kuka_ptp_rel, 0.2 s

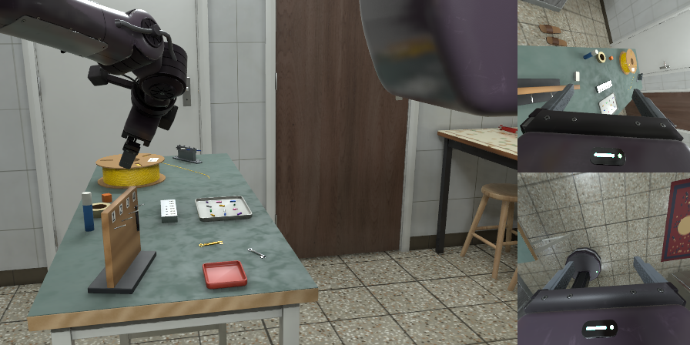R joints -50 139 43 80 -77 31 121, 550 -346 352, 0 0 -100, 0 -100 0, 110. L joints 29 76 -47 113 -22 -52 -14, 579 394 242, 77 30 -57, 64 -29 71, 110. Torso joints 879. Camera -351 287 397, 96 -12 -24, -12 -99 -1

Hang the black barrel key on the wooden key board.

R: PTP_REL {A1 -0.01, A2 -0.02, A3 0.01, A4 0.05, A5 0.02, A6 -0.03, A7 0.03}
L: PTP_REL {A1 1.69, A2 -5.91, A3 -3.29, A4 -2.01, A5 4.30, A6 -9.08, A7 -13.61}
